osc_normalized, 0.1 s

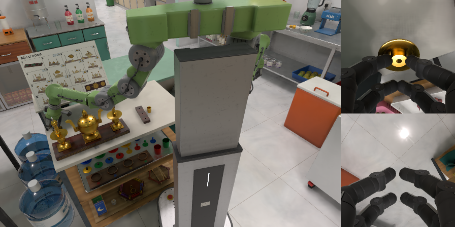R 388 -464 206, 22 -10 -97, 42 91 0, 3, tips 19 -10 146, 18 10 146, -18 10 147, -18 -10 147. L 348 752 63, 6 34 -94, -98 18 0, 15, tips 18 16 146, 18 -15 146, -18 -6 144, -18 6 144. Base. Camera -758 266 901, 78 -14 -61, -20 -98 -3

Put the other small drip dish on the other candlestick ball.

[0.000, 0.000, 0.000, 0.000, 0.000, 0.000, 0.94, 0.000, 0.000, 0.000, 0.000, 0.000, 0.000, 0.000, 0.000, 0.000, 0.000, 0.000, 0.000, -0.059, -0.018, 0.134, 0.000, 0.000, 0.000, 0.99, 0.000, 0.000, 0.000, 0.000, 0.000, 0.000, 0.000, 0.000, 0.000, 0.000, 0.000, 0.000, 0.000, 0.000, 0.000]
